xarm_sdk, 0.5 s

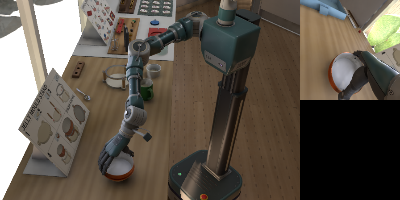R 696 84 71, 0 1 -100, 100 2 0, 96, tips 16 -23 117, 21 121 116, 4 116 120, -13 113 117, -28 108 100. Base. Camera 1177 898 1168, -48 -61 -63, -79 61 2
arm.set_servo_cartesian([696.2, 84.4, 71.1, -179.8, -0.4, 91.3])
arm.set_gripper_position(850)
arm.move_thumb(15.6, -22.6, 117.2)
arm.move_index(21.3, 120.7, 115.9)
arm.move_middle(4.1, 116.0, 120.0)
arm.move_ring(-12.6, 112.8, 117.3)
arm.move_little(-28.3, 108.0, 99.5)
base.move(0.0, 0.0, 0.0)

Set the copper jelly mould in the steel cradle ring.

arm.set_servo_cartesian([696.9, 83.3, 75.5, -179.9, -0.4, 91.3])
arm.move_thumb(12.8, -11.2, 121.1)
arm.move_index(20.3, 100.0, 123.0)
arm.move_middle(5.1, 104.7, 122.1)
arm.move_ring(-12.6, 113.4, 117.4)
arm.move_little(-28.3, 107.8, 99.6)
